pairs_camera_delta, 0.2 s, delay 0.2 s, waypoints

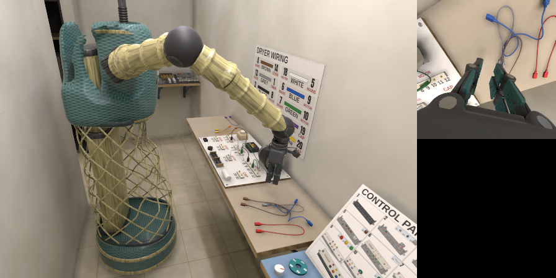R 273 162 1106, -5 89 45, -42 39 -82, 26. Base. Camera 1589, 3 -89 -45

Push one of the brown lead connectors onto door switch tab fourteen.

position x=-10 y=+4 z=-1 rotation rx=+0.7 ry=-17.9 rz=-8.9 | base forward=+0 left=+0 turn_left=+0.0
